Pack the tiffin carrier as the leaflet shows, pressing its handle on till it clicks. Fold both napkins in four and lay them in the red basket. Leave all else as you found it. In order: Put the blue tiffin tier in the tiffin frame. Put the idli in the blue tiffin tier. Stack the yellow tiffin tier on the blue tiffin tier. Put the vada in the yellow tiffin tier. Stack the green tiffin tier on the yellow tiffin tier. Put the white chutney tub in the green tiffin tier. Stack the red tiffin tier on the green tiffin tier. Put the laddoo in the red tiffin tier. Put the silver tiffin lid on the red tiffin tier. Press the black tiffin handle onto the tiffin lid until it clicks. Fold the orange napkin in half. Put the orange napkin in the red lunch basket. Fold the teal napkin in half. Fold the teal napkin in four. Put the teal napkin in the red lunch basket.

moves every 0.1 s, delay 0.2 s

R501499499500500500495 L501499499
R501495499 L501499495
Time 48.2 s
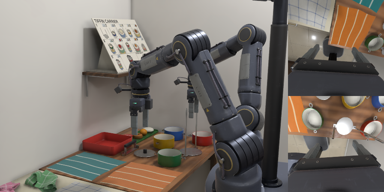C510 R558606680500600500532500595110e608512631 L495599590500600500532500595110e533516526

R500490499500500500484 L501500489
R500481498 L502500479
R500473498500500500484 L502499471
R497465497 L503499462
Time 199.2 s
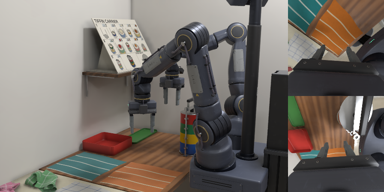C510 R530596685500600500588500452053e602510688 L496609616500600500600500509071e538511564

R491519481 L502505508501517500496
R490519481 L502505508501517500500
R490519481499500500503 L502506508500517501496
R491519482 L501506508500517501500
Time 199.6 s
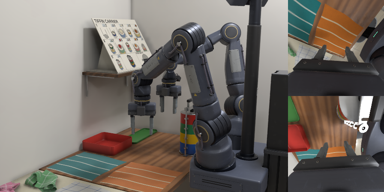C510 R526605677500600500588500452053e594510685 L497612620501600500599499483063e535512567

R492517484 L502505508500516500500
R493514486 L502503507500513500500
R494511488 L501503505500510500497
R496508491 L501502503500508500500
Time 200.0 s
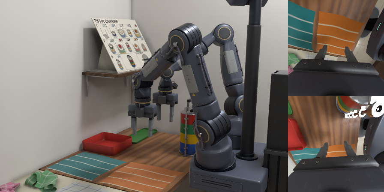C510 R522612670501600499588499452056e586511681 L497614623500600500592500461059e533512569

R498505494 L501501502500505500500
hold
R501500499
R501500500
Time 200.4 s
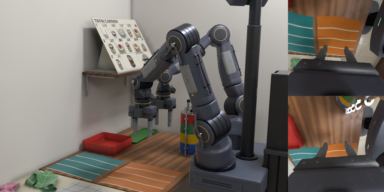C510 R520615667501600499588499452056e583512680 L497615625500600500588500452056e532512570

hold
B500501500
B499509500
B498524500
B496540500
B495550500
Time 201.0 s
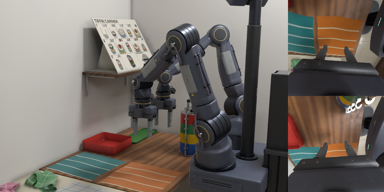C510 R520616666500600499588499452056e581512676 L496615623500600499588500452056e530512567

L500500497 B494555500
B495551500
B496541500
B498526500
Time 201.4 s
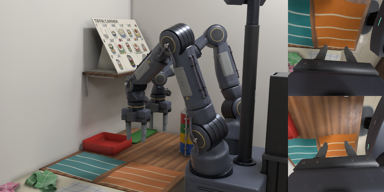C510 R512616646501600499588499452056e573512656 L488615603500600500588500452056e522512547

hold
hold
hold
hold
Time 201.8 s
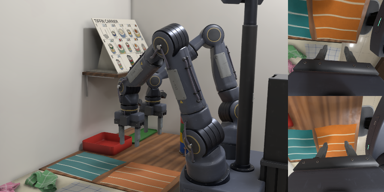C510 R508616637501600500588499452056e571512651 L484616595500600500588500452056e519512541

hold
hold
hold
hold
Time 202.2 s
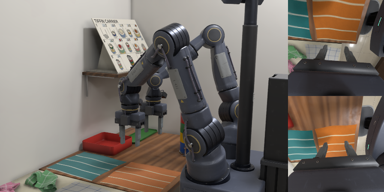C510 R508616638501600499588499452056e571512651 L485615595500600500588500452056e520512541

R501503500 L501503500
R501508500 L502508500
R501515501 L502515500
R501520501 L502520501
R501526501 L503526502
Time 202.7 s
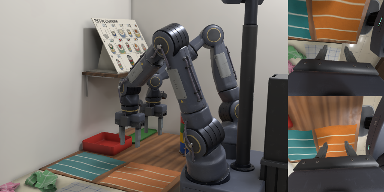C510 R508618638501600499588499452056e569512650 L485618595500600500588500452056e518513542

R501530501 L503530502
R502533502501500501500 L503533502
R502535501 L503535501
R501535501 L503535501
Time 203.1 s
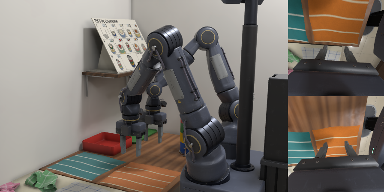C510 R508629638501600499588499452056e561515649 L485629596500600500588500452056e512515550

R501534501 L503534501
R501533501 L502533501
R501531500 L501531500
R501527500 L501527500
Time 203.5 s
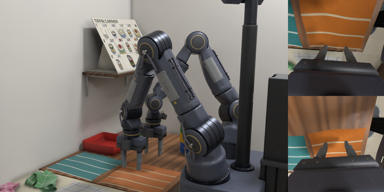C510 R508644639500600500588500452056e550521646 L486644596500600500588500452056e505520559

R501520500 L501520500
R501514500 L501514500
R501509499 L501509500
R501504499 L501504500
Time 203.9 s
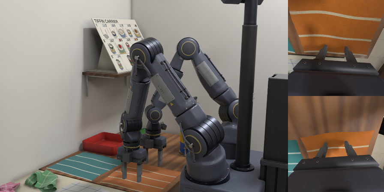C510 R508654639500600500588500452056e543526645 L486654597500600500588500452056e500525567

hold
hold
hold
R501500500 L501500500
R501501500 L501501500
